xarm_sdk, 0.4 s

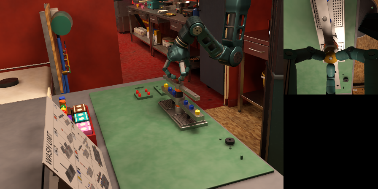R 331 168 1059, 1 0 -100, -99 14 -1, 24, tips 0 -21 136, 18 10 136, -17 10 136. Base. Camera 184 1394 1487, 24 -90 -37, -97 -22 -9
arm.set_servo_cartesian([330.7, 167.9, 1059.4, -179.3, -0.1, -97.9])
arm.set_gripper_position(137)
arm.move_thumb(0.0, -20.9, 135.6)
arm.move_index(17.5, 10.1, 135.9)
arm.move_middle(-16.8, 9.7, 135.9)
base.move(0.0, 0.0, 0.0)

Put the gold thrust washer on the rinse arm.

arm.set_servo_cartesian([330.8, 168.1, 1045.6, -179.3, 0.4, -97.8])
arm.set_gripper_position(52)
arm.move_thumb(0.0, -19.5, 135.0)
arm.move_index(14.2, 8.7, 134.0)
arm.move_middle(-12.9, 7.7, 133.6)
